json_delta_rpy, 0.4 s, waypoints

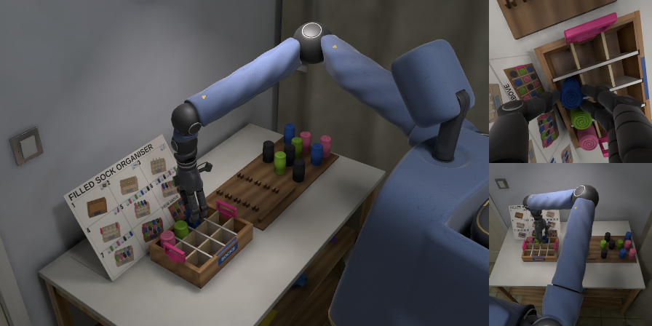R 758 137 890, -2 -2 -100, -99 17 1, 36, tips 0 -30 176, 15 29 178, -15 28 178. Base. Camera -331 873 1960, 62 -55 -56, -66 -75 0

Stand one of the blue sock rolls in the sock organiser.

{"arm": {"position": {"x": 0.0, "y": 0.6, "z": -14.7}, "rotation": {"roll": 0.1, "pitch": -0.2, "yaw": 0.0}, "grip": 0.13, "thumb": {"thumb_x": 0.0, "thumb_y": 3.7, "thumb_z": -0.9}, "index": {"index_x": 0.0, "index_y": -1.8, "index_z": -0.3}, "middle": {"middle_x": 0.0, "middle_y": -2.6, "middle_z": -0.7}}}
